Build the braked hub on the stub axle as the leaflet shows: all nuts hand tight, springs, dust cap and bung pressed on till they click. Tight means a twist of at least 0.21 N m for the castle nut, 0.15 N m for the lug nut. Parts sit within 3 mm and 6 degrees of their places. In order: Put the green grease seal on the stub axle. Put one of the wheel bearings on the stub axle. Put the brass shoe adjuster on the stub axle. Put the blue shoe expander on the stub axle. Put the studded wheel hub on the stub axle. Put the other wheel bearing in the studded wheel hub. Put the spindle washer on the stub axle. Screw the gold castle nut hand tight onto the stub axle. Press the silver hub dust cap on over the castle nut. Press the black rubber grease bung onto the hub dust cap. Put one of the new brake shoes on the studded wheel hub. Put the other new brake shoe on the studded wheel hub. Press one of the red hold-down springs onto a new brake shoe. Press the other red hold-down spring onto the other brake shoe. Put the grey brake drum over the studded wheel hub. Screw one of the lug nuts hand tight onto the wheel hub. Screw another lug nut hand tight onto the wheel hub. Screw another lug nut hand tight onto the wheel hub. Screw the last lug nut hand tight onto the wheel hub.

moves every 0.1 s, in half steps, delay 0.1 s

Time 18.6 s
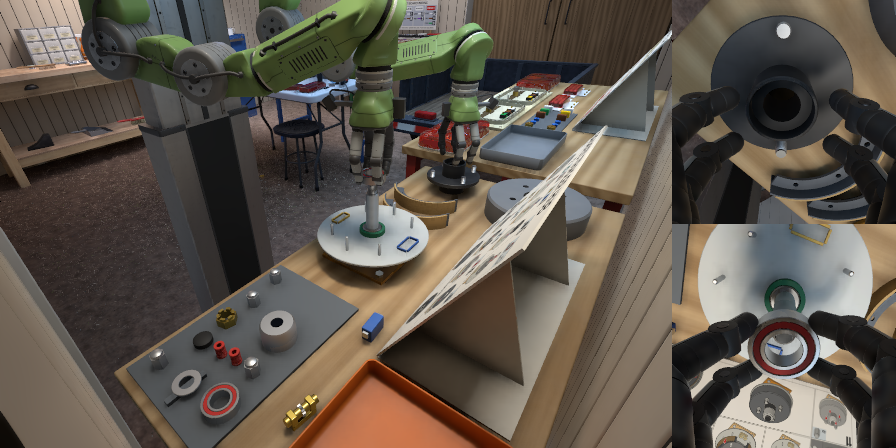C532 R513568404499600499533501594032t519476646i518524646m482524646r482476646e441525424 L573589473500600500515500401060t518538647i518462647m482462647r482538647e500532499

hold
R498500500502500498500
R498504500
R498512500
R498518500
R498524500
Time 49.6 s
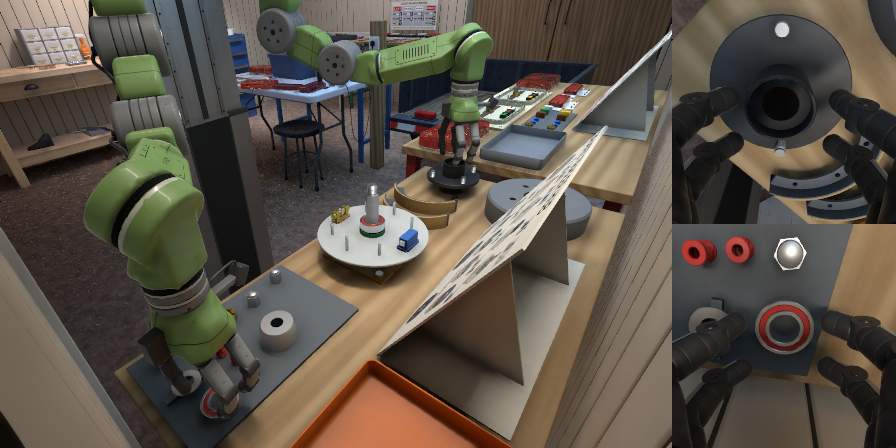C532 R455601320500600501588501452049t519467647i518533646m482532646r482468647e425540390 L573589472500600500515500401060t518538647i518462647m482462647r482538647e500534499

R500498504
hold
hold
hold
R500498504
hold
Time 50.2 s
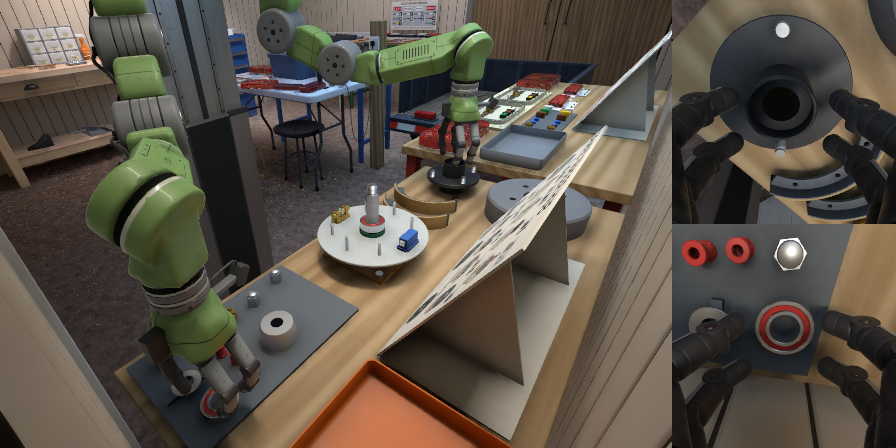C532 R455601320499600500588501452049t519467647i518533646m482532646r482468647e425540391 L573589472500600500515500401060t518538647i518462647m482462647r482538647e500534499

hold
hold
L500512504
L499526506502500500500
L497530506
L498526502
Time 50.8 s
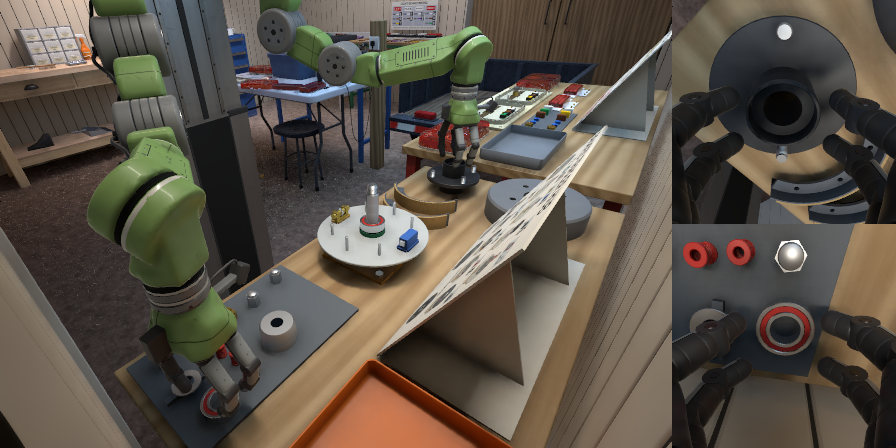C532 R455601320499600500588501452049t519467647i518533646m482532646r482468647e425540391 L573591473500600500515500401060t518538647i518462647m482462647r482538647e500534499

L498522502
L500514502
L498506502
L498502502
hold
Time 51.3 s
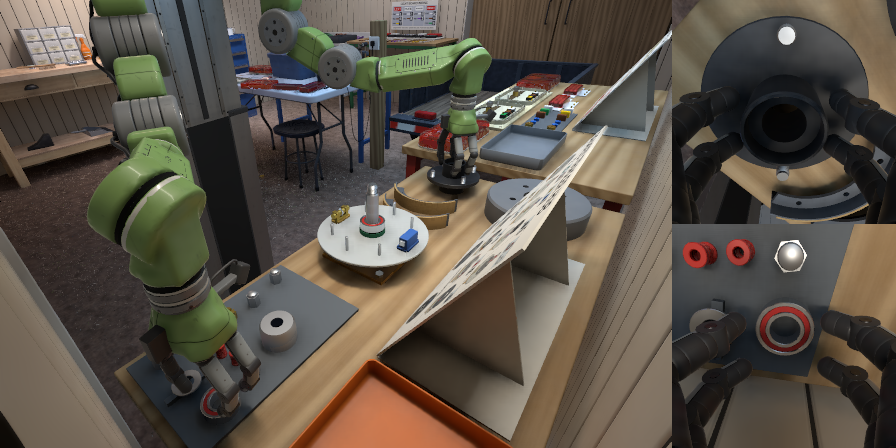C532 R456601320499600500588501452049t519467647i518533646m482532646r482468647e425540391 L573596473500600501515501401060t518538647i518462647m482462647r482538647e500536499

hold
Lt500497500i500503500m500503500r500497500
Lt500492500i500508500m500508500r500492500
Lt500488500i500512500m500512500r500488500
Lt500496499i500506499m500506499r500494499
Lt500486496i500521494m500521494r500479494
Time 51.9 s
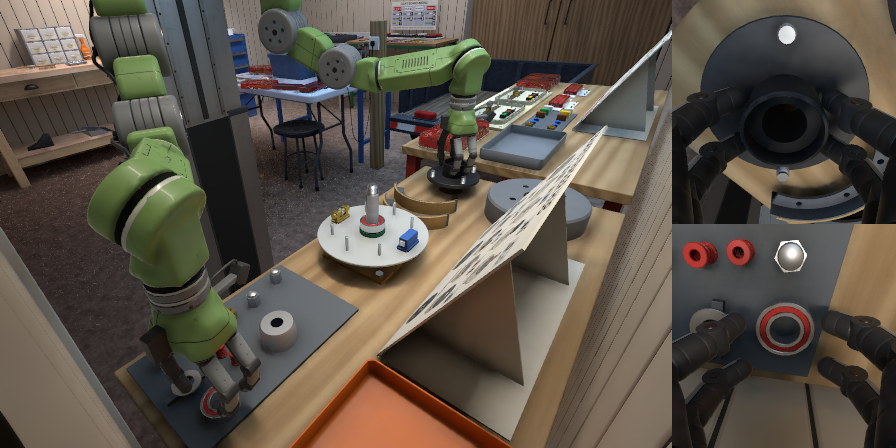C532 R455601320499600500588501452049t519467647i518533646m482532646r482468647e425540391 L573596473500600501515501401046t518531647i518469647m482469647r482531647e500536499

Lt500474490i500536485m500535485r500465485
L500496500t500467485i500545477m500544477r500456477
L498486498t500468486m500542478r500457478
L495472491
L487448473
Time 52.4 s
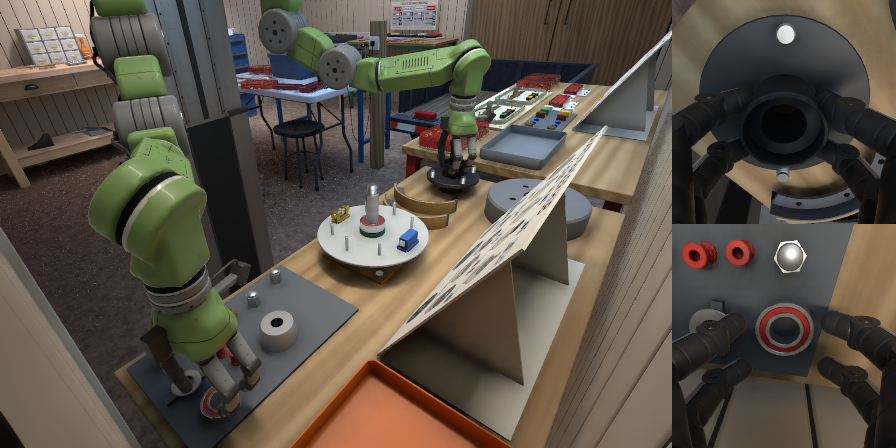C532 R456601320499600500588501452049t519467647i518533646m482532646r482468647e425540391 L572597473499600501515501401038t519527645i518473646m482473645r482527645e500536499

L479422454498502498500t499470487m500543478
L468404436
L461386430
L457386425500502500500
L456392423
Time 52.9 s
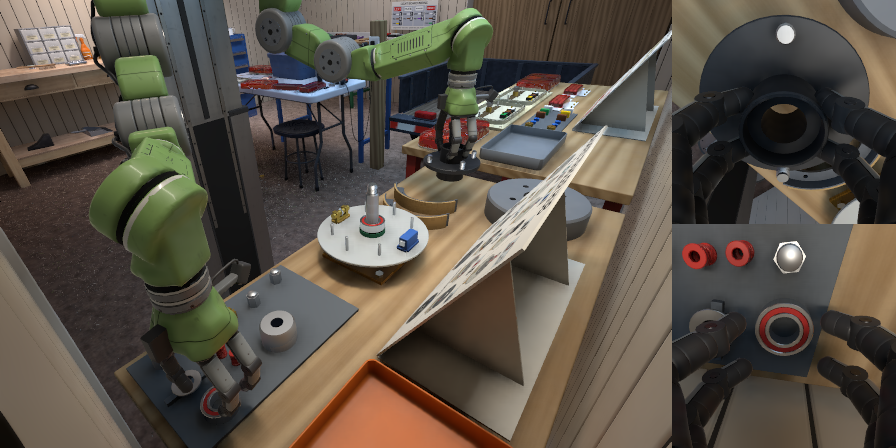C532 R456600320499600500588501452049t519467647i518533646m482532646r482468647e425540391 L566578459500600501514501401038t519527645i518473646m482474645r482526645e498531495

L453402427498504500500
Re502500496 L451400427e495446469
R498498502e502502496 L443408426498502500500e493442467
Re502502496 L436420421e490446465
L428436418500502500500e488460465
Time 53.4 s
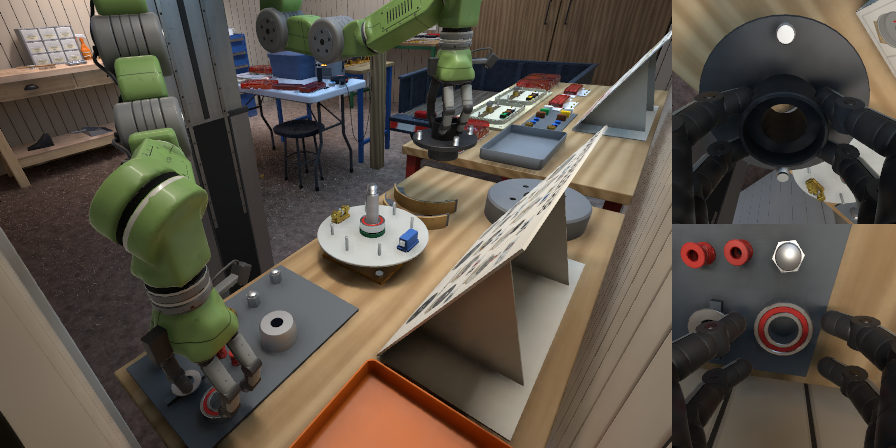C532 R456601320499600500588501452049t519467647i518533646m482532646r482468647e425540391 L553558440500600500512500401038t519527645i518473646m482474645r482526645e496519488

L420450415498504500500e484474460
L414468417e480484464
L411480423498502500500e478494464
L407488428500502500500e475492467
L406486432498504500500e473490467
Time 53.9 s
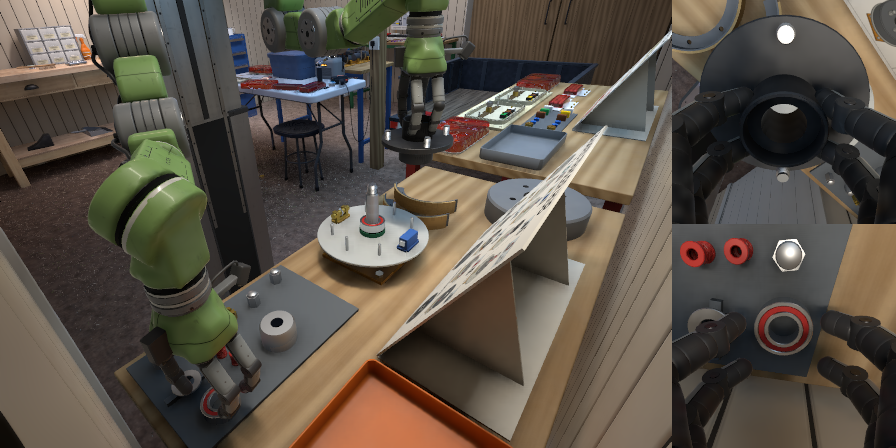C532 R456601320499600500588501452049t519467647i518533646m482532646r482468647e425540391 L533552418500600501510501401038t519527645i518473646m482474645r482526645e491515479

L410490440e475490471
L419496451e476492477
L441500468e484498482
L464502482e491502489
L486500497e498502496
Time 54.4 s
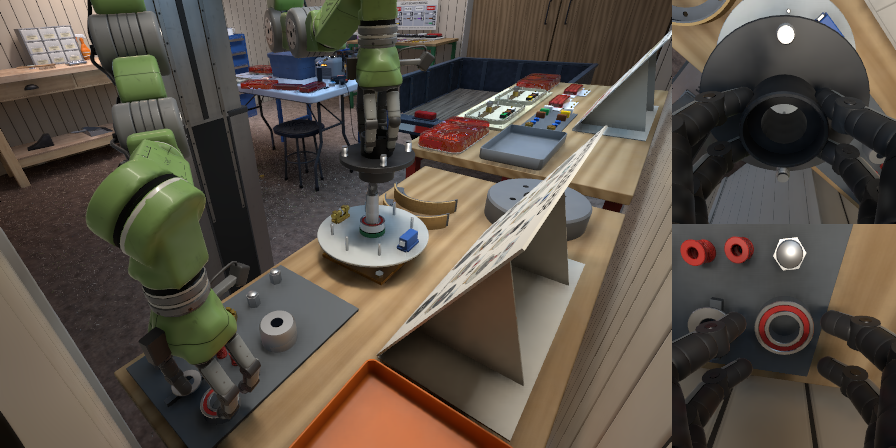C532 R455601320499600500588501452049t519467647i518533646m482532646r482468647e425540391 L514553404500600500509500400038t519527645i518473646m482474645r482526645e485514473

L496492502e500496498
Le502494498
hold
L500488504500502500500
hold
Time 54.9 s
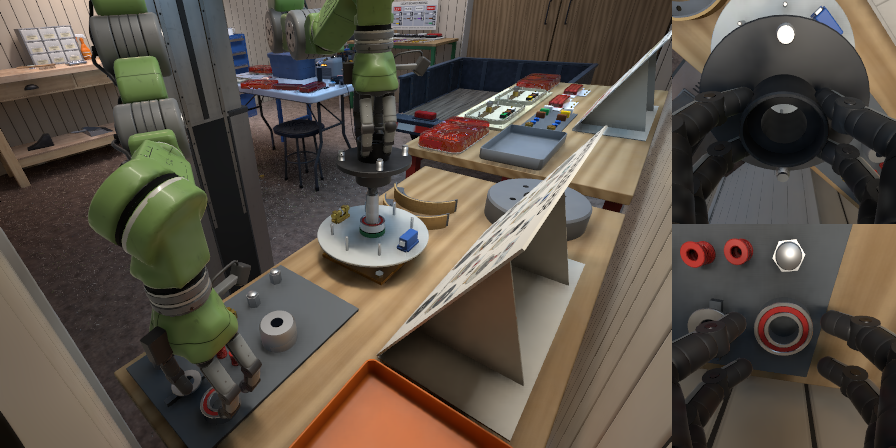C532 R456601320499600500588501452049t519467647i518533646m482532646r482468647e425541391 L513554404500600500509500400038t519527645i518473646m482474645r482526645e484515472

hold
L497490506500502500500
L497500506
L497518506502502500500
L498536504
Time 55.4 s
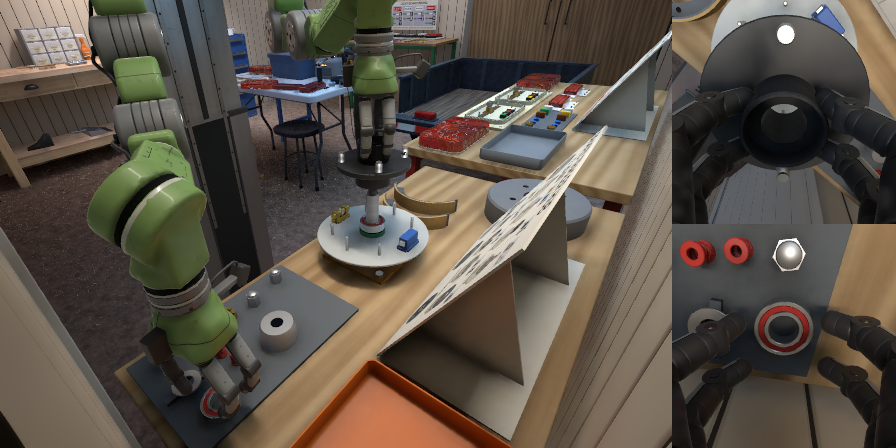C532 R456601320499600500588501452049t519467647i518533646m482532646r482468647e425541391 L513556404500600500507501400038t519527645i518473646m482474645r482526645e484515472

L498548504
L500550504498500500500
L500546504
L500536504
L498522504
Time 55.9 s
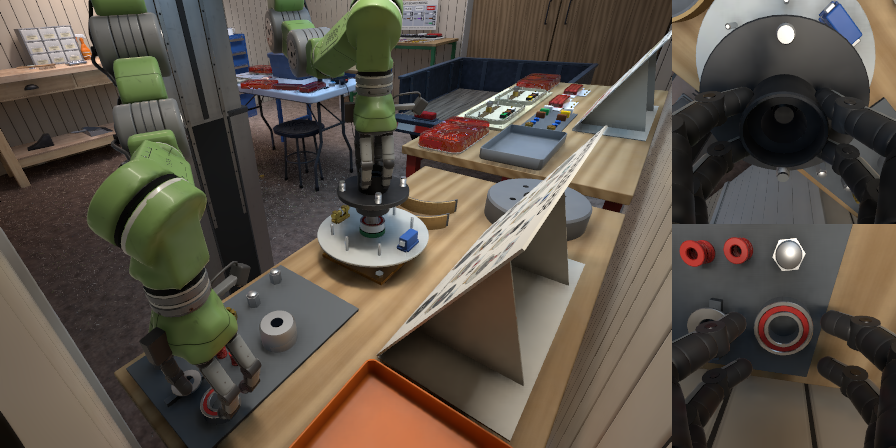C532 R456601320499600500588501452049t519467647i518533646m482532646r482468647e425541391 L513571404499600501507501400038t519527645i518473646m482474645r482526645e484524473

L498506504
L498494504
hold
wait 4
L499486506
hold
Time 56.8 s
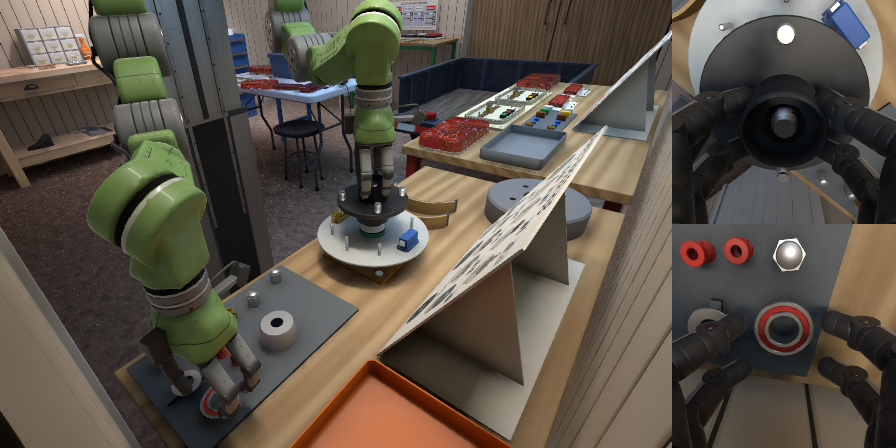C532 R456601320499600500588501452049t519467647i518533646m482532646r482468647e425541391 L513575404499600501507501400038t519527645i518473646m482474645r482526645e483527474

hold
hold
hold
L498492502
L498496502
L498498502
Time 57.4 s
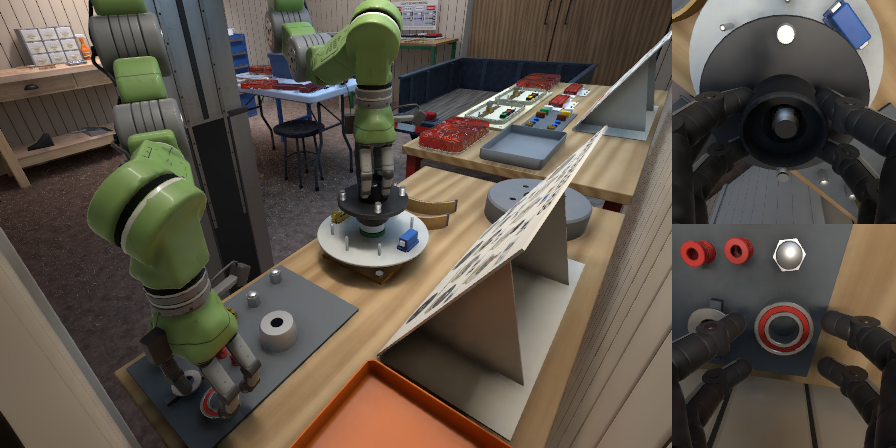C532 R456601320499600500588501452049t519467647i518533646m482532646r482468647e425541391 L513575404499600501507501400038t519527645i518473646m482474645r482526645e483527474

L498498502
L498498502
L500498504
L500500504
L500500504
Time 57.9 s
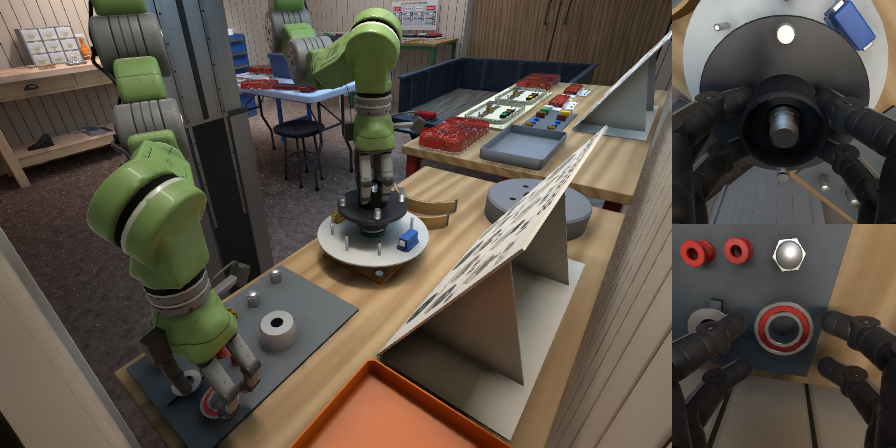C532 R456601320499600500588501452049t519467647i518533646m482532646r482468647e425541391 L513578404499600501507501400038t519527645i518473646m482474645r482526645e483528474

L498500504
L498498504
L498498504
L500496502
L500498504
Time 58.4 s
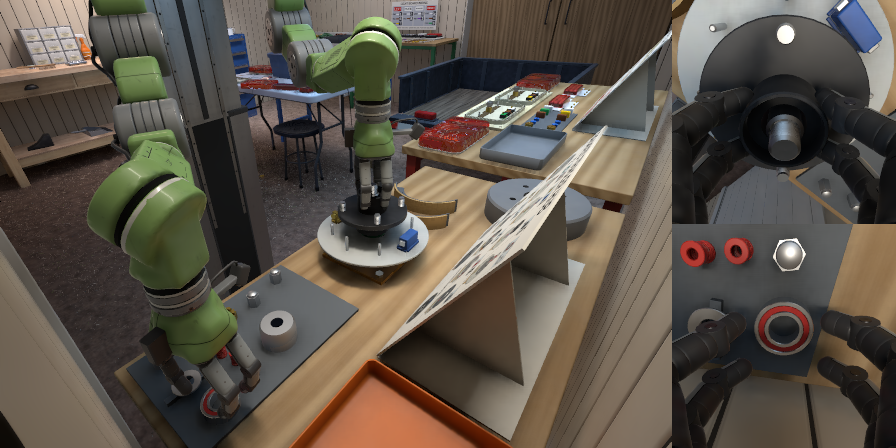C532 R456601320499600500588501452049t519467647i518533646m482532646r482468647e425541391 L512581404500600501507501400038t519527645i518473646m482474645r482526645e483530474

L500498504
hold
hold
L500504504t499477492i500534486m500534486r500466486
Lt500492498i500513497m500512497r500488497
L500504504t500501500i500500501m500500501r500501500
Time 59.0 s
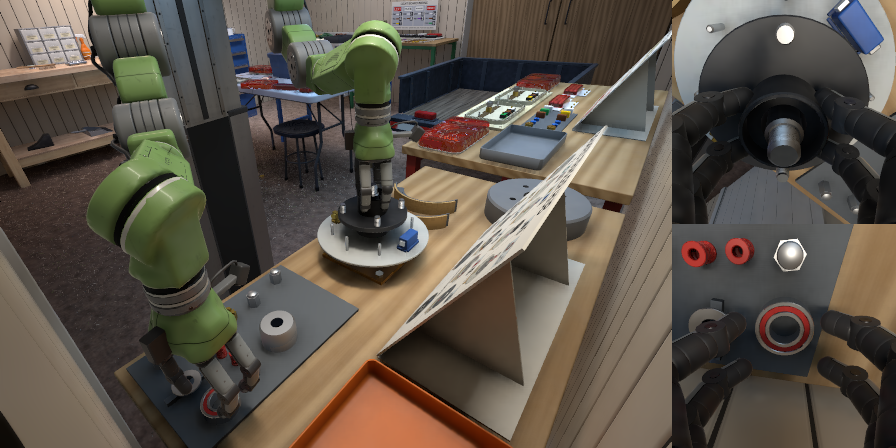C532 R455601320500600500588501452049t519467647i518533646m482532646r482468647e425541391 L512582404500600500507500400039t519527645i518472646m482473645r482527645e483530474

Lt500501500i500499500m500499500r500501500
Lt500501500i500499500m500499500r500501500
L500502504t500502500i500499500m500499500r500501500
L500492504t500506500i500495500m500495500r500506500
L499476506t499509501i500492500m500491500r500510501
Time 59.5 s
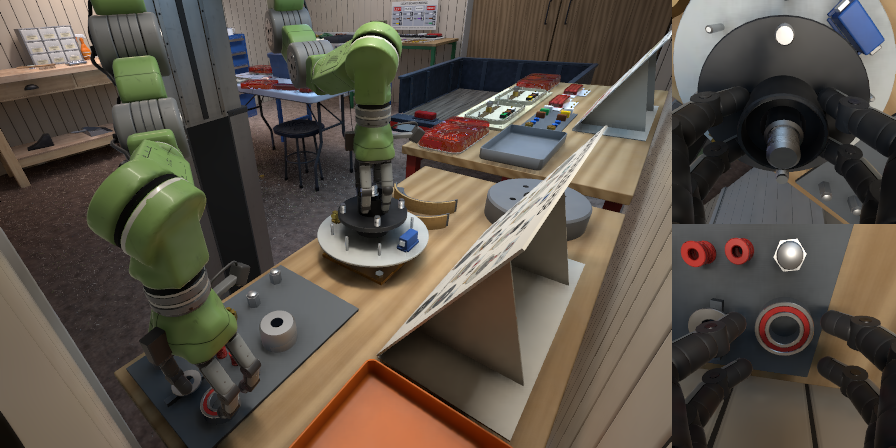C532 R456601320499600500588501452049t519467647i518533646m482532646r482468647e425541391 L512582404499600501507501400045t520530646i518469646m482470646r482530646e483530474

L507458509t499506501
L518448516i500496500m500495500r500504500
L549458535t500501500m500499500r500501500
L577478556502502500500
L587492571506514499500
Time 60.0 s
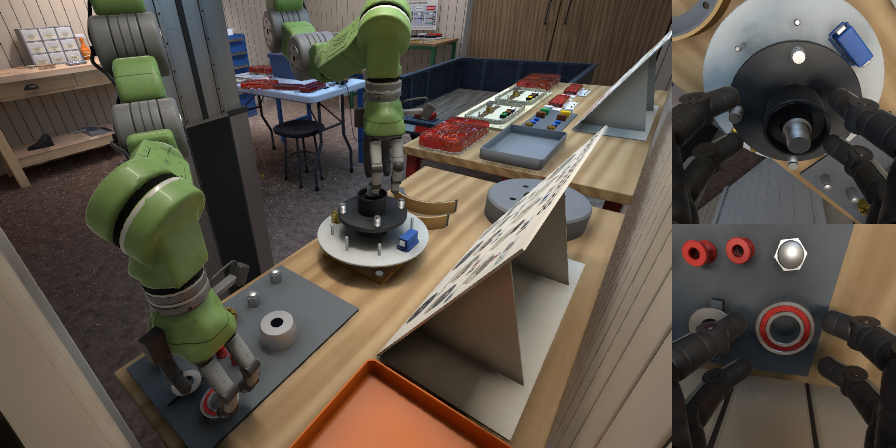C532 R455601320500600500588501452049t519467647i518533646m482532646r482468647e425541391 L519573409500600500506500400060t519538646i518462646m482462646r482538646e485526475

L587498575513526495500
Re502500498 L582500579515532493500e518474518
L578504582515534493500
L572510586515534493500
L567518589517534494500
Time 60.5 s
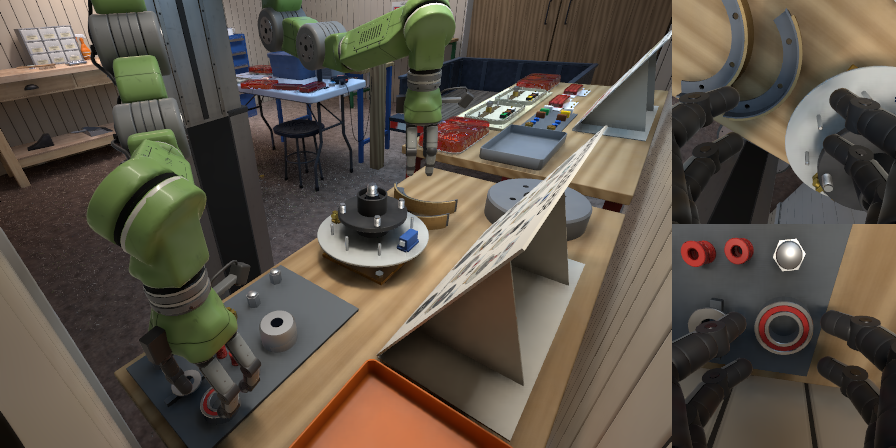C532 R456601320500600500588501452049t519467647i518533646m482532646r482468647e425541391 L541573429504599510483510402060t519538646i518462646m482462646r482538647e490522482

L563526591517534494500
L557532592515534493500
L553538594515534493500
L549542593515532491500
L543544593515532493500
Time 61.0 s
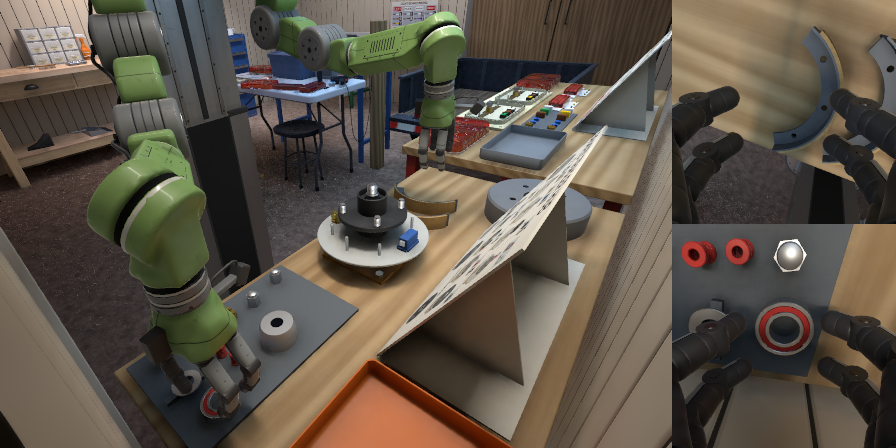C532 R456601320500600500588501452049t519467647i518533646m482532646r482468647e425541391 L556581453513597520455524414060t519538646i518462646m482462646r482538647e490524490

L535540588513530493500
L527532571511526495500
L519522550509518495500
L509512527
L501504510502502498500
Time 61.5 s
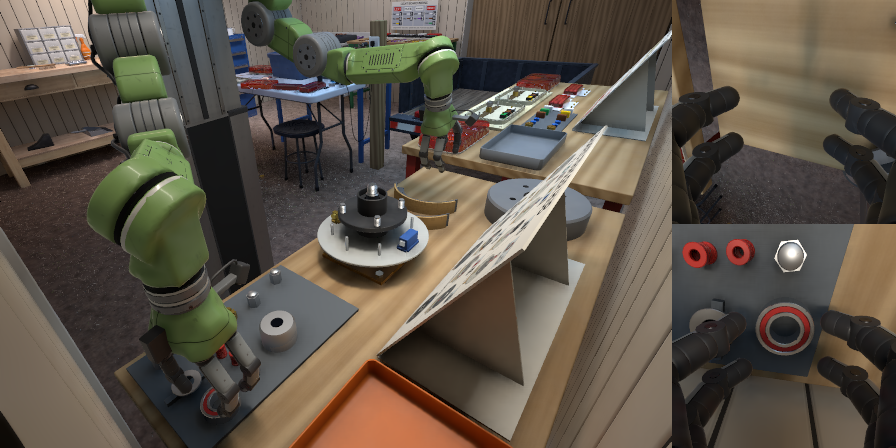C532 R456601320500600500588501452049t519467647i518533646m482532646r482468647e425541391 L563589471522594526439534428060t519538646i518462646m482462646r482538647e486528498

hold
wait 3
L500500502
hold
L500500500
hold
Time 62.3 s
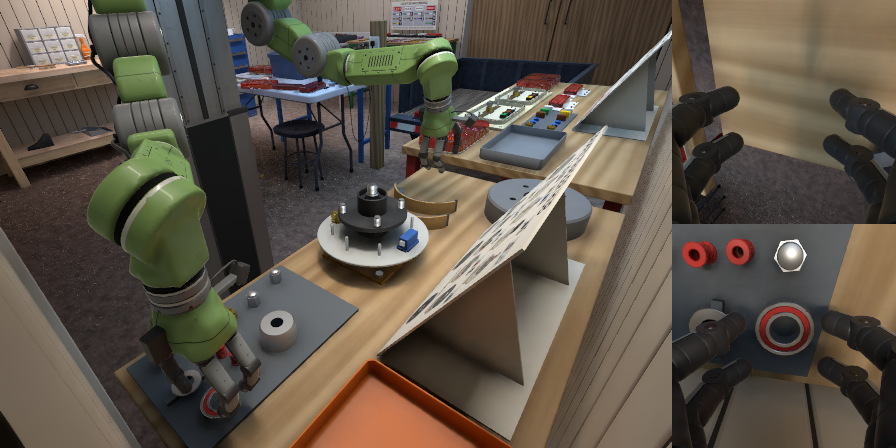C532 R456601320499600500588501452049t519467647i518533646m482532646r482468647e425541391 L563590471522594526439534428060t519538646i518462646m482462646r482538647e486529498

hold
R500510502500506498500
R498522502500512498500
R498530502
R500528502
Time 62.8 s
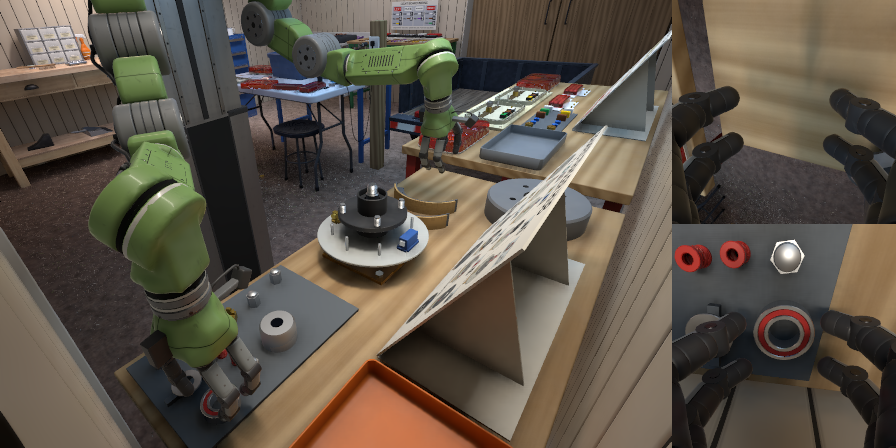C532 R456602320500600501586500449049t519467647i518533646m482532646r482468647e425541391 L564590471522594526439534428060t519538646i518462646m482462646r482538647e486529498

R500520500498500500500
R500512502
hold
hold
R498498502
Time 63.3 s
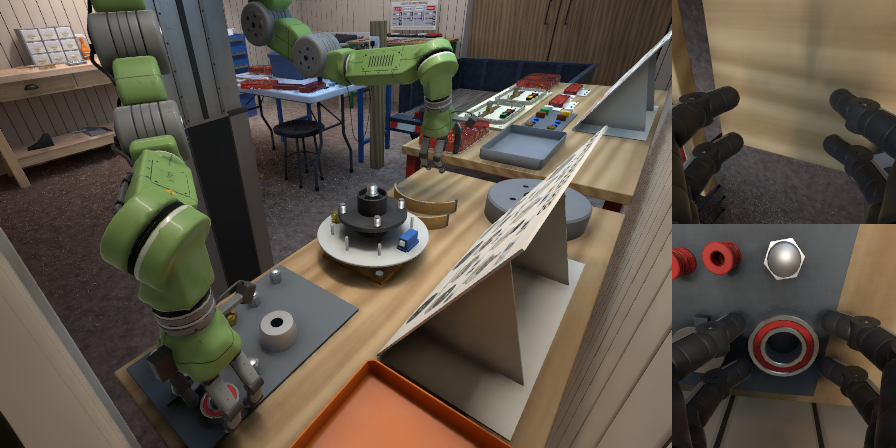C532 R456608320500600500585500447049t519467647i518533646m482532646r482468647e425542391 L564590471522594526439534428060t519538646i518462646m482462646r482538647e486529498

hold
Rt500503500i500498500m500498500r500503500
Rt500505500i500495500m500496500r500505500
Rm500495500
R500498502t500505500i500495500m500496500r500505500
Rt500505500i500496500m500496500r500505500
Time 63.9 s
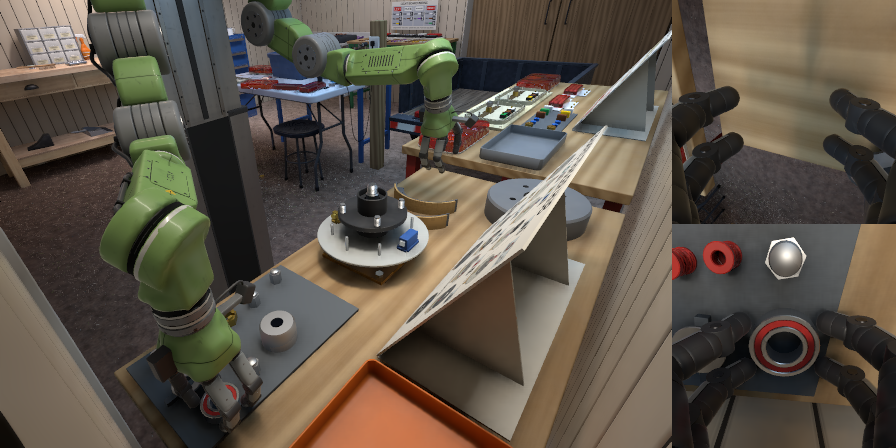C532 R455608320500600500585500447042t519471647i518529646m482529646r482471647e424542391 L564590471522594526439534428060t519538646i518462646m482462646r482538647e486529498

Ri500496500m500496500
Rr500503499
Rt500504498i500492498m500493498r500508498
Rt500508497i500487496m500489496r500513496
hold
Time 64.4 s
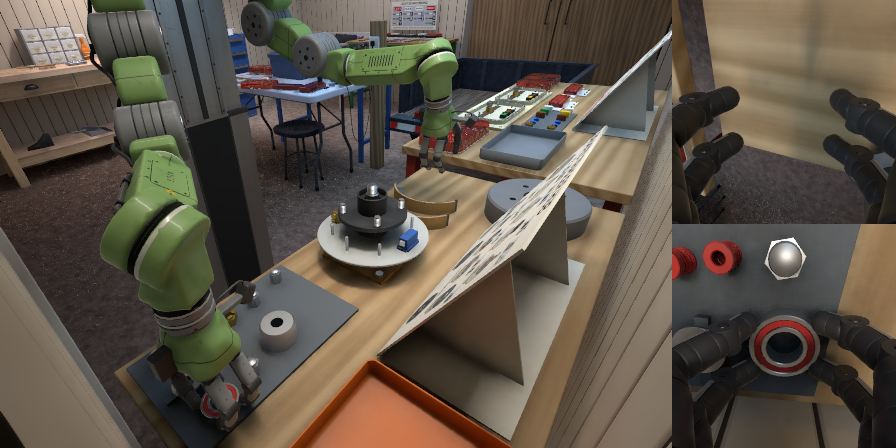C532 R456608320500600500585500447033t519476646i518525646m482525646r482475646e424542391 L564590471522594526439534428060t519538646i518462646m482462646r482538647e486529498

hold
Rm500491498
R500496502
R501486506
R507474513
R517456528
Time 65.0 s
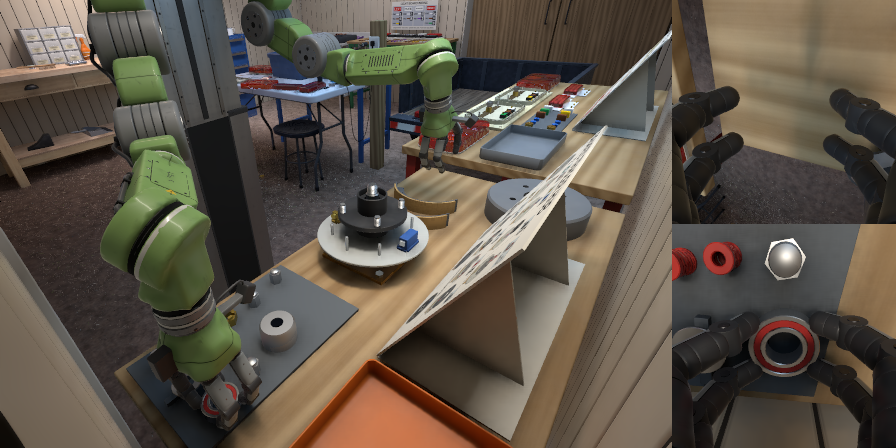C532 R456607320500600500585500447032t519477646i518524646m482524646r482476646e424542391 L564590471522594526439534428060t519538646i518462646m482462646r482538647e486529498

R530440543
R538428558
R545424567502498500500
R549422571
R549422569
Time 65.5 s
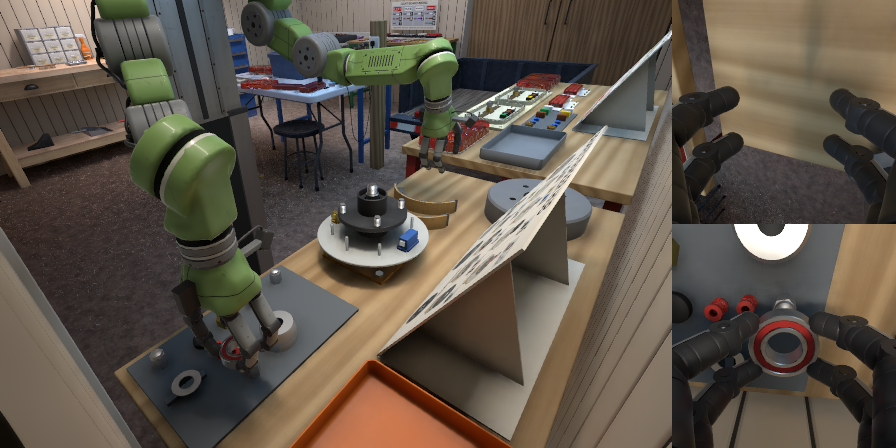C532 R463593332501600500585499448032t519477646i518524646m482524646r482476646e426543399 L564590471522594526439534428060t519538646i518462646m482462646r482538647e486529498

R549422569
R551424572502498500500
R553430576
R554436578
R558446582502498502500
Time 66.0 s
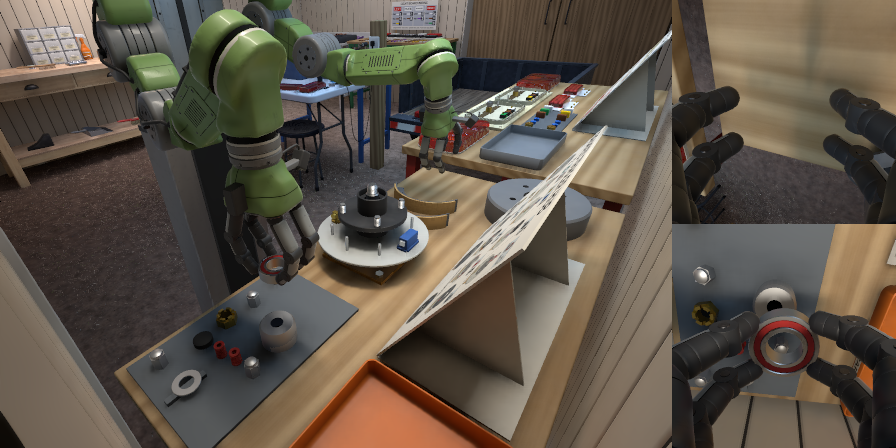C532 R476574350501600499586499449032t519477646i518524646m482524646r482476646e429538406 L564590471522594526439534428060t519538646i518462646m482462646r482538647e486529498

R561458589
R561474593
R563486593 L498500502
R563494593
R565496593502498498500
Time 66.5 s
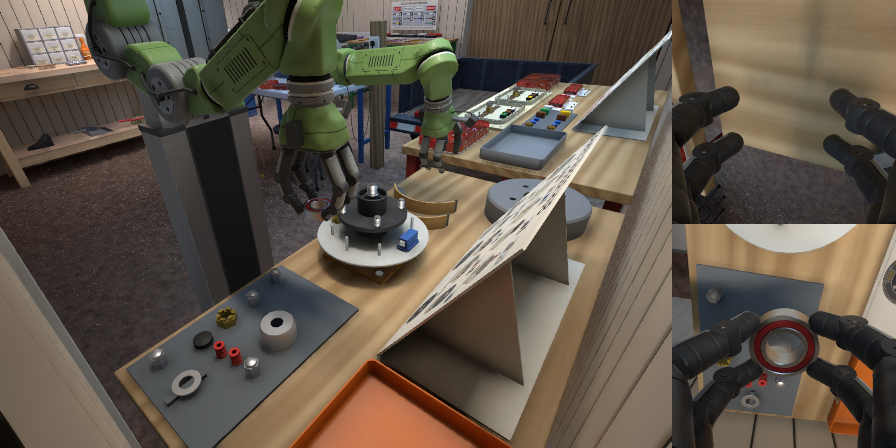C532 R491565372499600500586500449032t519477646i518524646m482524646r482476646e433530414 L564590471522594526439534428060t519538646i518462646m482462646r482538647e486529498

R565498593
R563500591500498498500
R556504584
R549504573
R535510552
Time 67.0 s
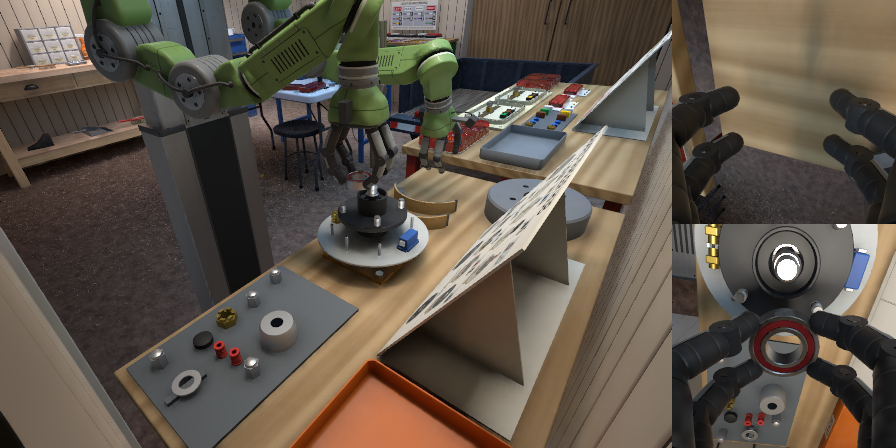C532 R507565396499600499587500451032t519477646i518524646m482524646r482476646e440530421 L564590471522594526439534428060t519538646i518462646m482462646r482538647e486529498

R521512532
R507510515
Re491462505
Re490458503
hold
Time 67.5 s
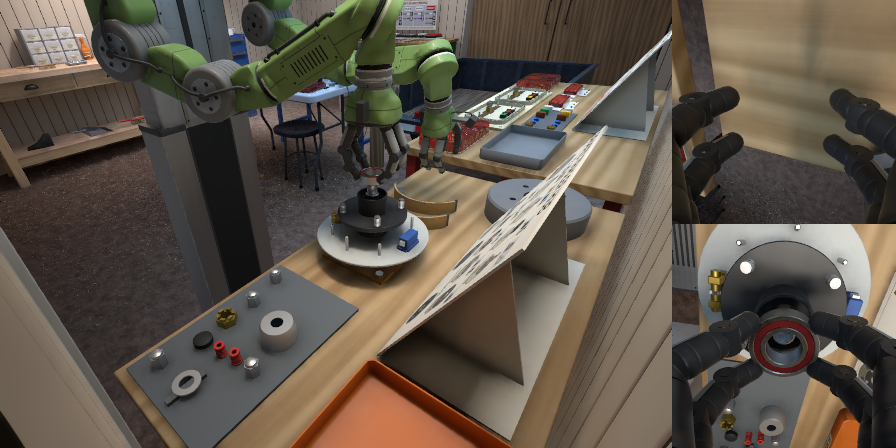C532 R513568404500600500587500451032t519477646i518524646m482524646r482476646e443533423 L564590471522594526439534428060t519538646i518462646m482462646r482538647e486529498

Re492456503
Re492456503
Re492456503
hold
R496498500
Re490456503
Re492456503
R498496500
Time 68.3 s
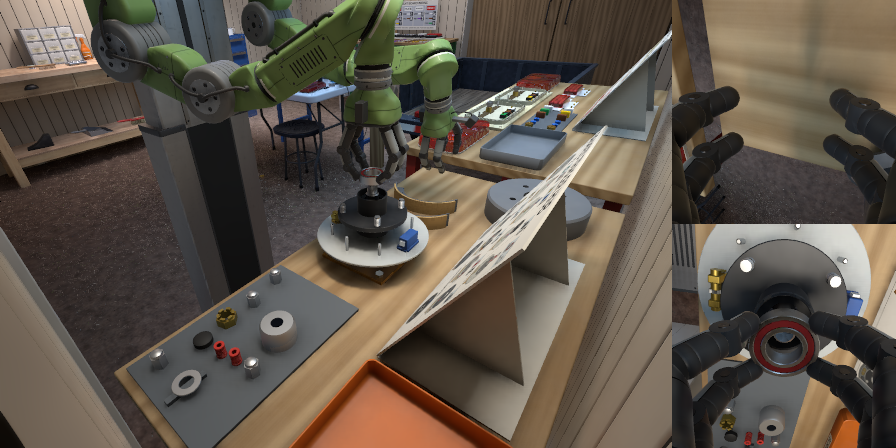C532 R512568404500600500587500451032t519477646i518524646m482524646r482476646e443533423 L564590471522594526439534428060t519538646i518462646m482462646r482538647e486529498

R498498500500498500500
R498500500
R498508500500498502500
R498516500e500504500
R498522502e496508502
R496524502e492510501
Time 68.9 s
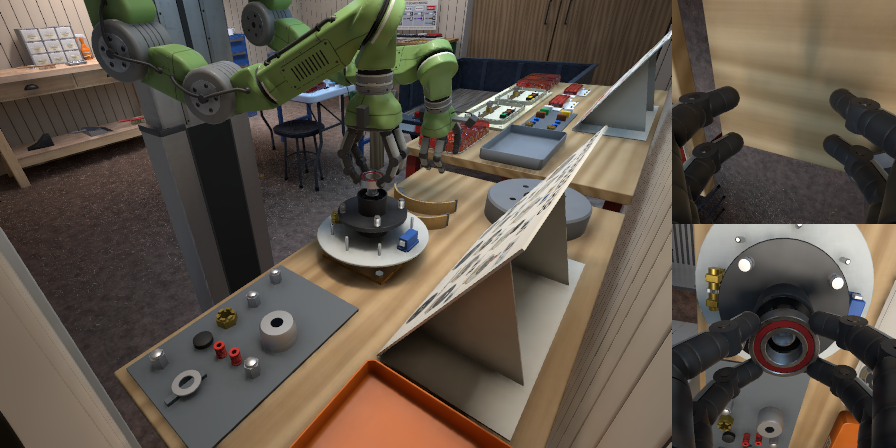C532 R513569404499600500588501452032t519477646i518524646m482524646r482476646e443533423 L564590471522594526439534428060t519538646i518462646m482462646r482538647e486529498

R498522502500492498500e494508501
R498516500500478498500
R498510500500470500500
R496506502500472500500
R498504502500480500500
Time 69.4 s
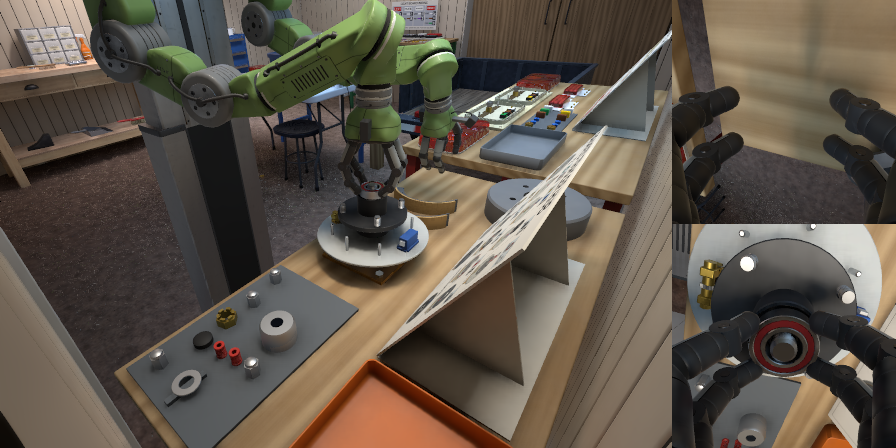C532 R513575404499600500594501465032t519477646i518524646m482524646r482476646e442535423 L564590471522594526439534428060t519538646i518462646m482462646r482538647e486529498

R498502500500488500500
R498502500
hold
hold
R498486500
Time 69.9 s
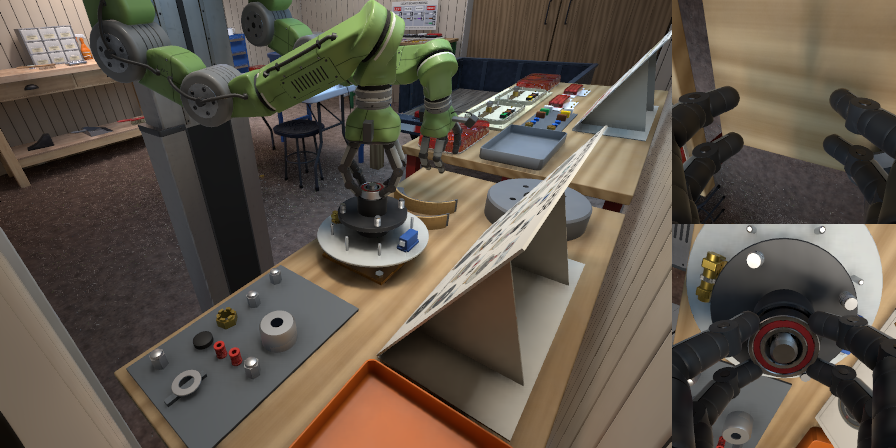C532 R513575404499600500596500473031t519477646i518524646m482523645r482476646e442535423 L564590471522594526439534428060t519538646i518462646m482462646r482538647e486529498

R498470500
R498462502502500498500
R498466502
R498478502
R498490502
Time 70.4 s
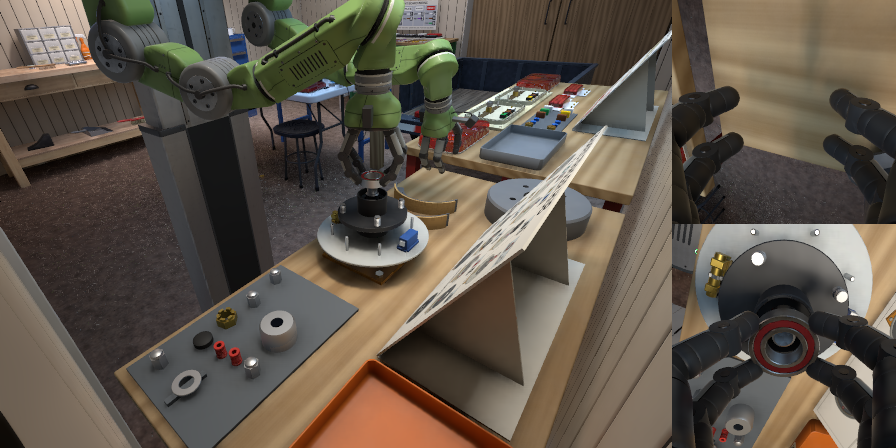C532 R513569404500600501596500473031t519477646i518524646m482523645r482476646e442531423 L564590471522594526439534428060t519538646i518462646m482462646r482538647e486529498

hold
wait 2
R496498500
R496508500
R496518500t499506498i501489497m501491498r501511497
R498524500i501489497m501491498r501511497
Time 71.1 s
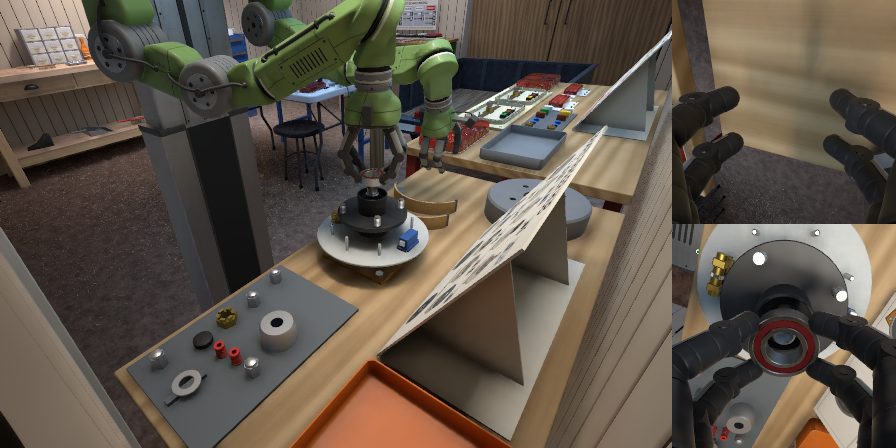C532 R513569404500600501596500473031t519477646i518524646m482523645r482476646e442531423 L564590471522594526439534428060t519538646i518462646m482462646r482538647e486529498

R498524500502498498500i501489497m501491497r501511496
R498518500502486498500i501489497m501491497r501511496
R498512500500472500500i501489497m501491498r501511497
R498508502500470500500i501489497m501491498r501511497
R498506502500476500500i501489497m501491498r501511497
